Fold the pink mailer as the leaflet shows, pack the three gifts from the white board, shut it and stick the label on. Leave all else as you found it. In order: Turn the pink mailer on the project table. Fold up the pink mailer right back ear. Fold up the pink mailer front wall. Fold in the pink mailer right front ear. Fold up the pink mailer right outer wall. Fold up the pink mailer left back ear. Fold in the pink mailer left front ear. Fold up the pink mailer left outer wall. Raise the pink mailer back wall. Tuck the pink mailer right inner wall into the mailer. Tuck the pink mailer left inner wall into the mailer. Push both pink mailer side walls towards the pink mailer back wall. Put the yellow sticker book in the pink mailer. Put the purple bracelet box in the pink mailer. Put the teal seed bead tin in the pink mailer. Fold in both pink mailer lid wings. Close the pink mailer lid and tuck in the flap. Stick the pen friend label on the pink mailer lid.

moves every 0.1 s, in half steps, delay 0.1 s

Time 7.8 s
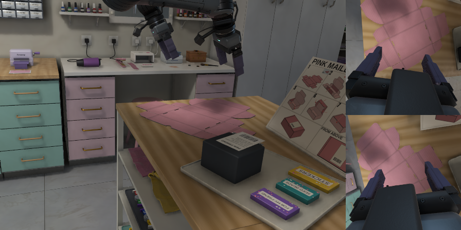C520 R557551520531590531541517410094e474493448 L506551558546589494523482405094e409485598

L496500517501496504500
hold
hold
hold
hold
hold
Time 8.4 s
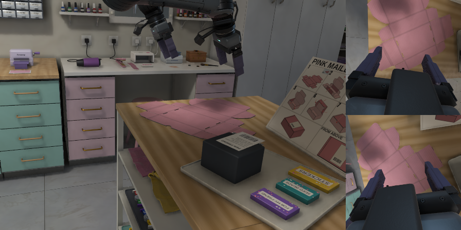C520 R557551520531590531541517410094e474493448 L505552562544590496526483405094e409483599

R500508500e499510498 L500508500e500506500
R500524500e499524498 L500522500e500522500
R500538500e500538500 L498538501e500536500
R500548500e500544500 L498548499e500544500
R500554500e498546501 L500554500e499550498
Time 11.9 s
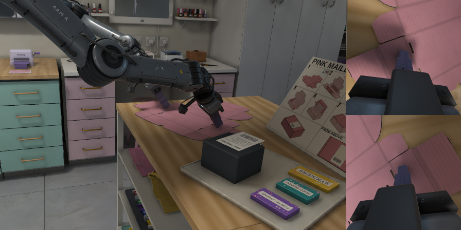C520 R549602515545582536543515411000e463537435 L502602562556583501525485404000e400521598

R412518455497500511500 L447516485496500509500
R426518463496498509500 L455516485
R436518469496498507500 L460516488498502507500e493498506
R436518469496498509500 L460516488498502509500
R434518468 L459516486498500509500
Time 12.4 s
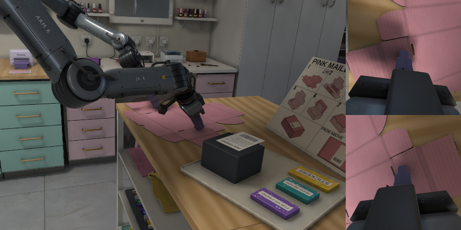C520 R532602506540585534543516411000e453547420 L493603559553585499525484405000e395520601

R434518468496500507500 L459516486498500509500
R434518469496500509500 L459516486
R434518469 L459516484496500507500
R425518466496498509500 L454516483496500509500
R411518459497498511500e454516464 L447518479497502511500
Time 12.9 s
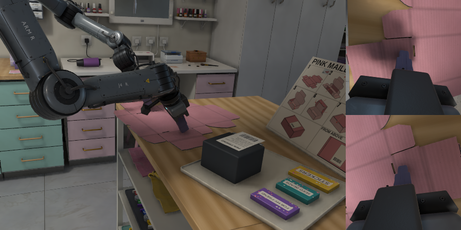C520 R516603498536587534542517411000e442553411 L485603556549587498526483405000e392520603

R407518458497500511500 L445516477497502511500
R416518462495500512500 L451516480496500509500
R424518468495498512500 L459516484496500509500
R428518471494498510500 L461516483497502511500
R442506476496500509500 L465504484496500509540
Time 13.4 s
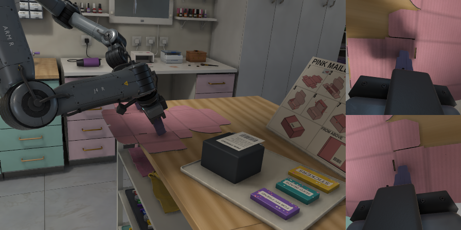C520 R499603491531589532541518411000e432555404 L477603552544590496527482405000e389520604

R465482484 L474480488498500507540e504486507
R494468493495500505500 L489468490499500504540
R524474496493500504500 L507472488502500501540
R533488493491502506500 L508486482502498501540
R532492490491502506500 L502494477503498503540
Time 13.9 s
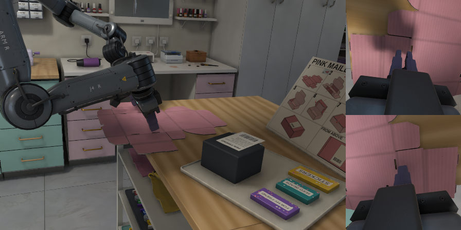C520 R496598488526592528540516410000e428558412 L473598549541591496527483405018e391518604

R538484496492502502500e487504602 L501494479505498503540
R539494492487502507500e454504642 L506492474505498503540
R542512485481502515500e491488618 L509496463507498504539
R561514482476504519500e549474555 L516502448510496506500
R581514477473504517500e583468510 L524508440510494506500
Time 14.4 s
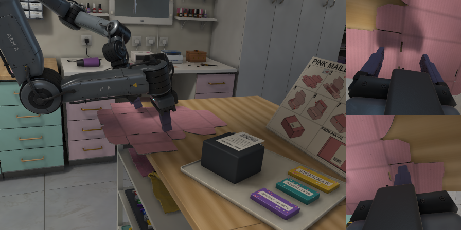C520 R507598486518597517537509408000e427557440 L474597540537593502530490405090e400521598

R570518482479504514500e584468491 L525514444510494506500
R534514489487504507500 L521524453510496508500
R507504496 L517528461510496506500
L506526476505498503500
L496524493
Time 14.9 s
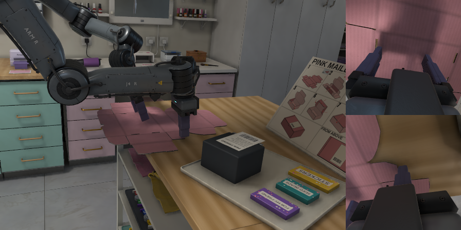C520 R518600482509600503534500406000e442551441 L481602526532594512535500406093e416526579

L494524502
L492526502
L492526502
hold
hold
hold
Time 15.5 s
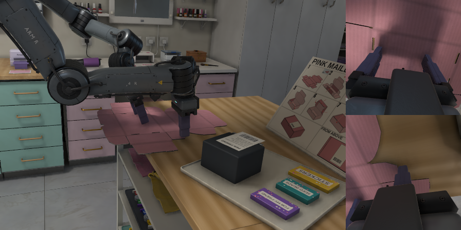C520 R519600483510599504534500406000e442551440 L480603526532594512534500406093e415526579

hold
hold
R495500497
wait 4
R501498504501498498500
R507490513503498495500
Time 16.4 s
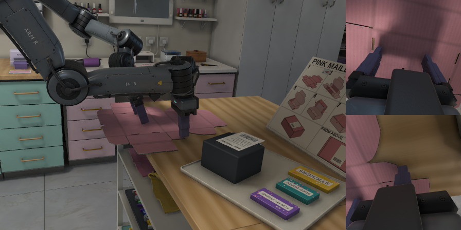C520 R518600483510599504534500406000e442551441 L480603526532594512534500406093e416526579

R516480523504498491500
R524470535505498486500e527488493
R528462544506496484500e535482491
R528456553510494483500e537480490
R524456560512494482500e540476488
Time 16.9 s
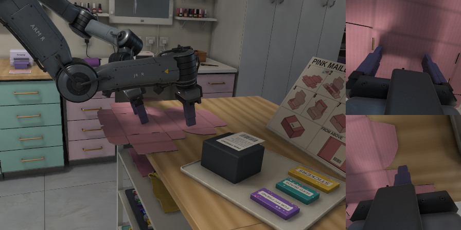C520 R525592492521597509537501407000e447549439 L480603526532594512534500406093e416526579

R518458561510492483500e545472484
R512460561511490485500e547468482
R502468555512490489500e548466479
R494480547511490493500e550462477
R486492533506490498500e547458475
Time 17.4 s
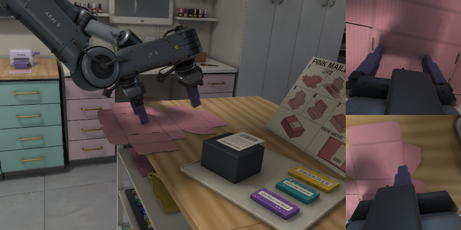C520 R528582509534592521545504411000e460541434 L480603526532594512534500406093e416526578

R482504517502492501500e547456473
R479518499502494506500e543456468
R476528479497496511500e539456467
R476534463493500514500e537454468
R480538447491504515500e533456469
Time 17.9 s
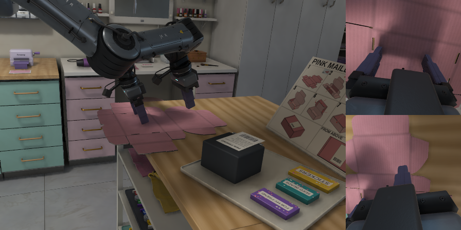C520 R523586509528593523549506413000e472529426 L480603526532594512534500406093e416526579

R483538436489508515500e527458468
R484536430488510516500e524462471
R485534427488510516500e520466474 Le495500505
R488528431489512515500e515470478
R490522437489512513500e511474481
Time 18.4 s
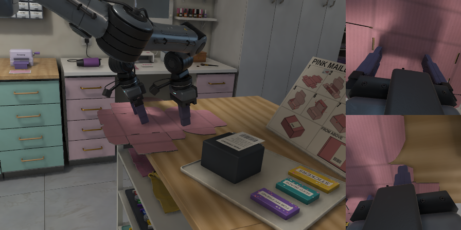C520 R519596491516598511541503409000e480518418 L480603526532594512534500406093e416526579

R490518447490510509500e509480485
R494512460493506506500e507484488
R494508477497504505500e505490495
hold
hold
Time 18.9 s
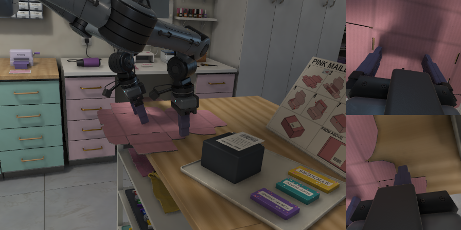C520 R518599480510599504534500406000e482512413 L480603526532594512534500406093e416526579

hold
R498514499497500505500
R498526501496500507500
R497530503496498507500
R495528505498498507500
R490518519499500504500
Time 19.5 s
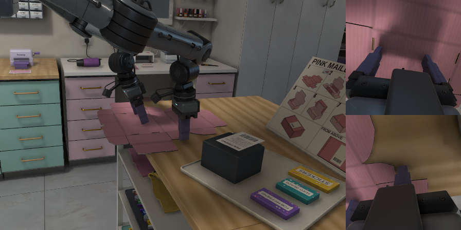C520 R518604481505600501535499406000e481514419 L480603526532594512534500406093e416526579

R485504531501500502500
R485500531509500504500
R490494517520500507500
R489490515529498509500
R490488517533498508500
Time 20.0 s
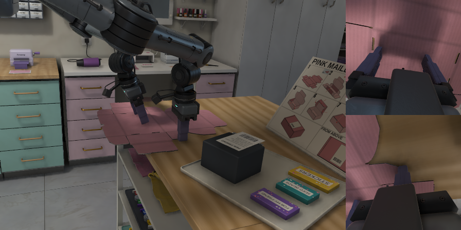C520 R517604484501600506534505406000e481515419 L480603526532594512535500406093e416526579

R490486517537498507500
R489486519539496508500
R487486522540496510500
R486484524539496508500
R485484529538494505500
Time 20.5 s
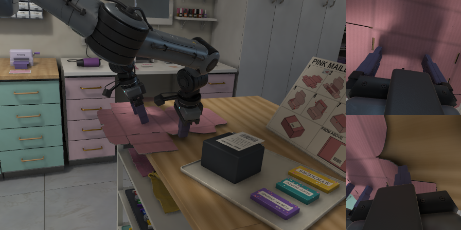C520 R517600485493591540534540415000e476518401 L480603527532594512535500406093e416526579

R481486532537494501500
R503504489489502499500 L499502502500500500500
R509510477475504500500
hold
hold
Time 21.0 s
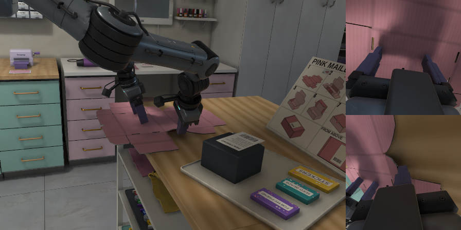C520 R516599487492588546534546418000e476519401 L480603527532594513535501406093e416526578

hold
hold
hold
L493512496498498501500
R500500500502500499500 L487520491498498499500
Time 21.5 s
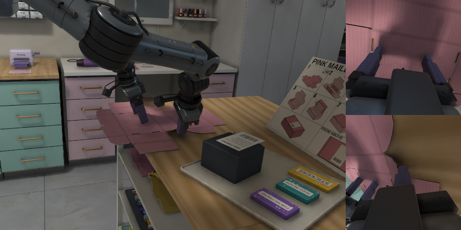C520 R516599487492588546534546418000e476519401 L480603527532594513535501406093e416526579

R499500502513496503500 L485522491
R496500507524492506500
R491496515521494503500
R487490522511496495500
R484486527505498488500
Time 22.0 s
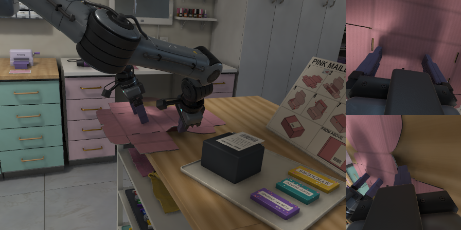C520 R516598490488581557537557427000e475520399 L480603527534593513536500407094e415526579

R483486531500502484500
R478490541491504482500
R473494555483506484500
R469508564480506487500
R469522564479504491500e515506575
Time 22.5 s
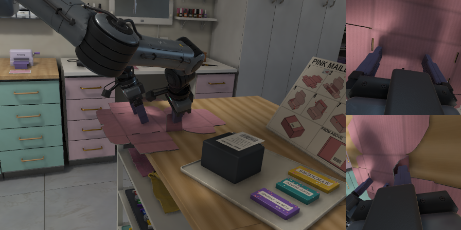C520 R511595503503586552543546422000e474522401 L480603527534593513536501407094e415526579

R474532550475506492500e512502579
R476532529474508488500
R454512491488504485500
R431488456501502479500
R418482439505502478500
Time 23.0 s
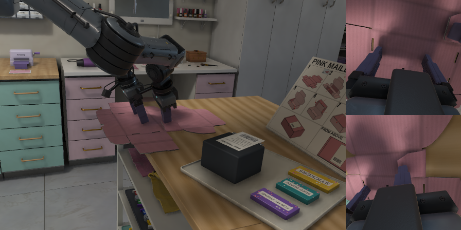C520 R502599510517592537543527414000e475524414 L480603527534593513536500407094e415526579

R413484444507500478500e470504409
R412490448509500477500e467502413
R413494450509500479500e462502419
R421500458506500482500e467500436
R433502466504500484500e476496455
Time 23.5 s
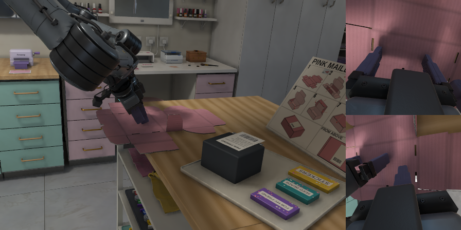C520 R480595496536583542548523415000e466526390 L480603527534593513536500407094e415526579

R439504472507500486500e485492467
R444506473505500486500
R450506476505502486500
R453508477505502488500
R453510477505502488500e487530522
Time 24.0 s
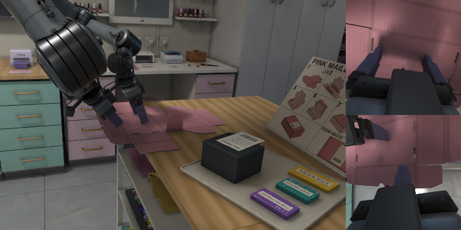C520 R464597490546576546550520416000e462526383 L480603527534593513536500407094e415526579

R449512478505502486500e465554524
R444516475504502484500e438568516
R444522475504502484500e422566504
R463536483503502487500e434548499
R486548495e464528505
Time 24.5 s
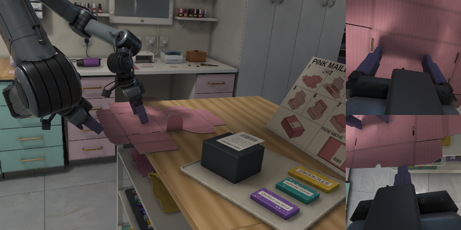C520 R451601484555568548552517416000e451539386 L480603527534593513536500407094e415526579

R506552507501502496500e491514513
R520546513e505508517
R531536517499500498500e512502515
R536520518e516496512
R517482510501500502500e518486497
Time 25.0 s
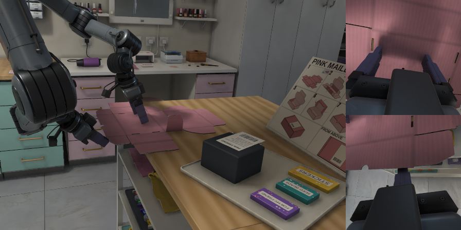C520 R456613488558565548552515416000e447543389 L480603527534593513536500407094e415526579

R498448499498498509500e520478482
R499432498497498513500e528466472
R511432501498498515500e533456469
R520444507498498517500
R523456509496498517500
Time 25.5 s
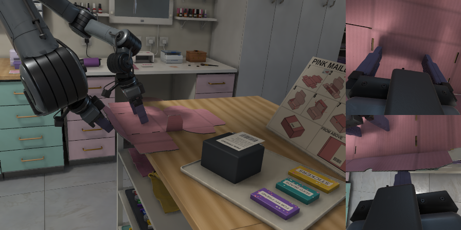C520 R459599489550572548551519417000e454536385 L480603527534593513536500407093e415526579

R527464509498498515500
R536476511497498513500
R540484512497498513500
R549498514497498513500
R556512517497498513500e518506528
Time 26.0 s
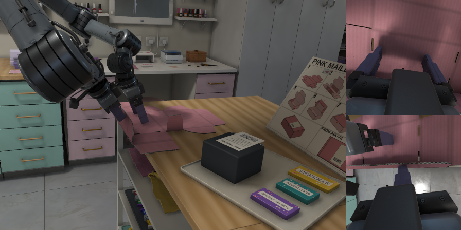C520 R469592493539579547550524417000e457529380 L480603527534593514536500407093e415526579

R554528517496500509500e519506532
R542534512500500506500e511506526
R507506496502498506500
R476472477504498507500
R455462460504498509500
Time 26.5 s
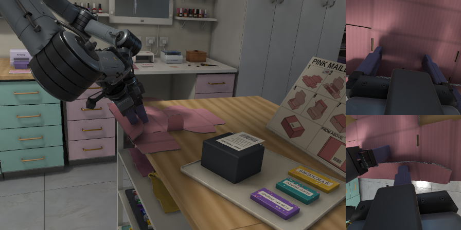C520 R476595496531583547550528418000e460530384 L480603527534593514537500407093e415526579

R443466449505496511500
R442478443505496511500
R444490436505496511500
R451510432505496511500
R464528431504496509500
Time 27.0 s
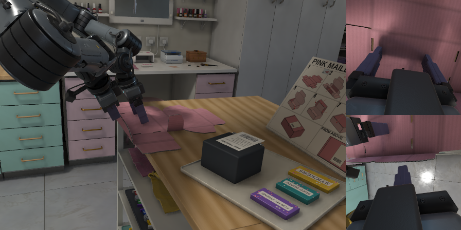C520 R463588481522583552549537421000e455521369 L480603527533593514537500407093e415527579

R483548442506496509500
R504560460505496511500
R530544488501496518500e518498512
R552514511496498524500e542506537
R567496520492498527500e552510549
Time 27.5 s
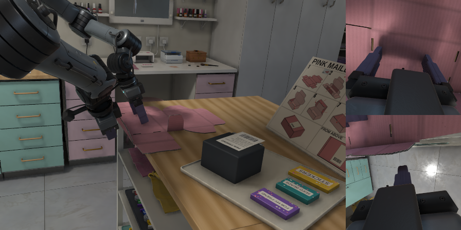C520 R465599472509583555547545424000e450515361 L480603527533593514537500407093e415526579

R566492522492498525500e553510554
R556488533494500516500
R544488544
R524490552
R502494557
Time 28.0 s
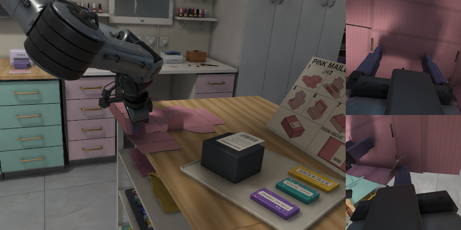C520 R481597482496586551540548422000e463518375 L480603527533593514537500407093e415526579

R482500558
R468504554
R454508539
R448510522
R486498493499502490500
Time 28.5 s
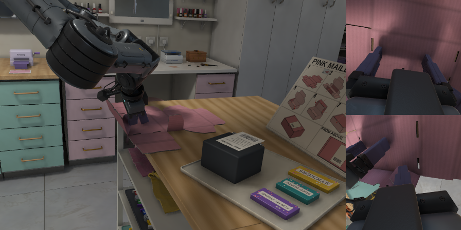C520 R474597496496586551540548422000e466524386 L480603527533593514537500407093e415527579

R533484469500504477500
R548478444499506471500
R534478431499506471500e478462431
R509484423501504471500e465460422
R488492421501504471500e452462419
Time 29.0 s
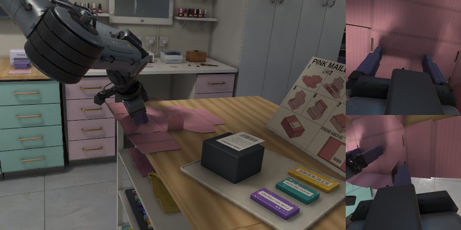C520 R482592482521584550548536420000e460518371 L480603527533593514537500407093e415526579

R463500429499506471500
R448504441499506471500
R442520461499506473500
R446536481500506475500e433552488
R458534490501504479500e438558500
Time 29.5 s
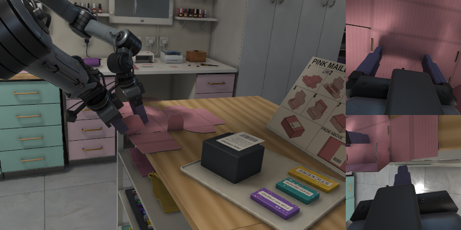C520 R470595469544576548551523417000e444518359 L480603527533593514537500407093e415526579

R477518491499502490500
hold
hold
hold
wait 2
R495502497
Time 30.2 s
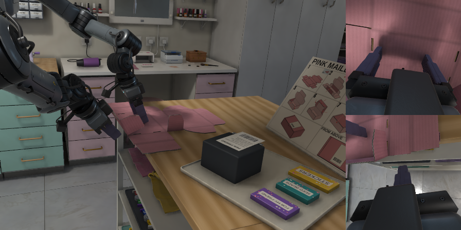C520 R467597468548574548552520417000e440522359 L480603527533593514537500407093e415526579

hold
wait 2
R498502494500498500500
R504506493
R514528496502500491500
R521550501502502485500
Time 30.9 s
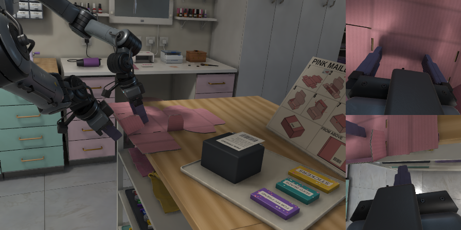C520 R469598467548573548553520417000e440521359 L480603527533593514537500407093e415526579

R521562503504502483500
R526558504504502484500
R534538510502502491500
R541512514
R525486510
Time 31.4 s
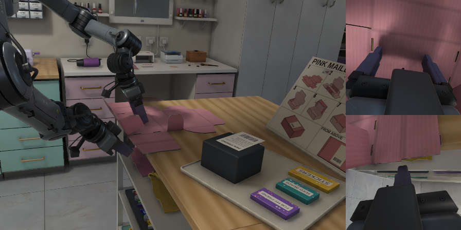C520 R478611470558565550553516417000e437532366 L480603527533593514537500407093e415526579

R503468503
R493460506500496506500
R490458511501494512500
R492456517505492511500
R493454522506492509500
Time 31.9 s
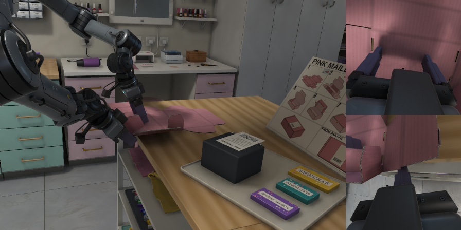C520 R479601474551568552556520419000e442526364 L480603527533593514537500407093e415526579

R494448526504494509500e526476497
R492446531505494511500
R486450535503494512500
R482458536501494510500
R479466538501496510500
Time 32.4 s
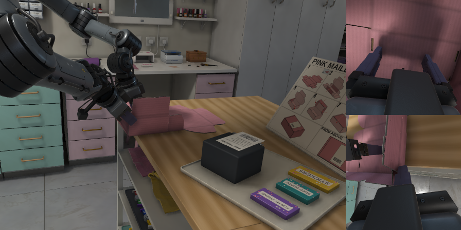C520 R477589482543571557558527423000e447523364 L480603527533593514537500407093e415526579

R472476536499498511500
R451486517495500514500
R429492496493500514520
R442490490489502515500e523496517
R471484493485506514500
